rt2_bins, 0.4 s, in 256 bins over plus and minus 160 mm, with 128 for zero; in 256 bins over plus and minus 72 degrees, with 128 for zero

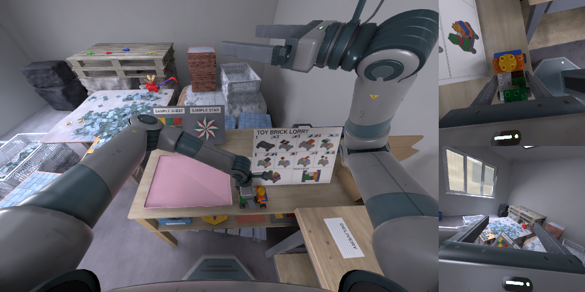R 552 -62 630, 64 76 -7, 77 -64 8, 128. L 432 -155 31, 0 -32 -95, -100 0 0, 76. Head 0 47. Camera 136 -2 712, 68 0 -74, 0 -100 0

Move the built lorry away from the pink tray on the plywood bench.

0 128 128 128 128 128 128 0 128 128 185 128 128 128 103 128 128
